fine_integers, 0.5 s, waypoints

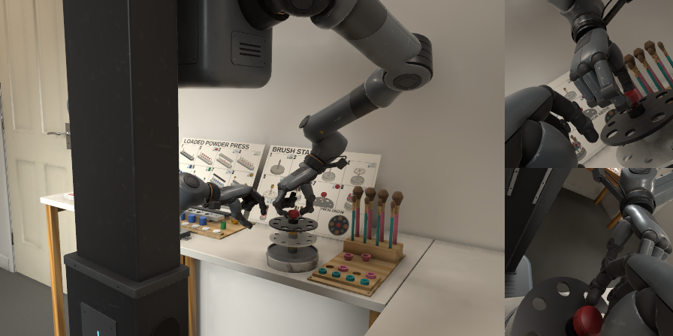R 410 -9 932, 0 1 -100, -77 64 0, 20, tips 17 21 108, 26 71 109, 6 43 74, -13 40 67. L 348 74 926, 55 -21 -81, -80 14 -58, 21, tips 17 -21 123, 26 -72 124, 6 -44 75, -13 -40 67. Base. Camera -528 -606 1250, 77 61 -17, 62 -78 1
41039,-874,93203,-13349,28406,98,2007,1687,2080,10756,2620,7138,10926,560,4336,7440,-1309,4004,6671,34783,7422,92566,-17182,21129,-7703,2099,1717,-2057,12331,2583,-7217,12448,560,-4395,7475,-1310,-4025,6680,0,0,0

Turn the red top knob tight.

40587,-676,93303,-25634,18191,137,2004,1695,2087,10754,2583,7145,10920,560,4401,7382,-1313,4004,6681,34775,7486,92567,-17183,21131,-7711,2093,1710,-2006,12306,2624,-7292,12441,560,-4399,7400,-1312,-4025,6691,0,0,0
